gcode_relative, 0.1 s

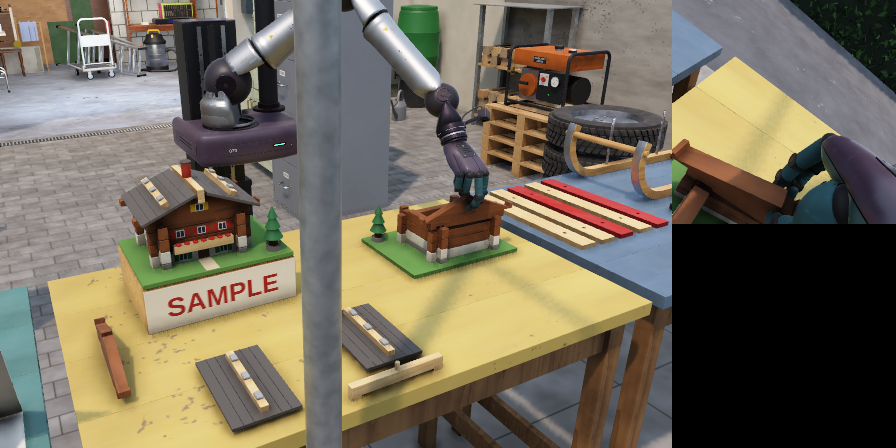R 525 385 136, -3 1 -100, 100 -6 -3, 12, tips 15 30 124, 23 57 126, 5 58 125, -10 43 56, -22 42 51. Base. Camera 1502 -489 616, -81 44 -38, 48 88 0

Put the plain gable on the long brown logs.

G91 G1 X0.4 Y0.2 Z4.4 A0.0 B0.0 C0.0 S0.0
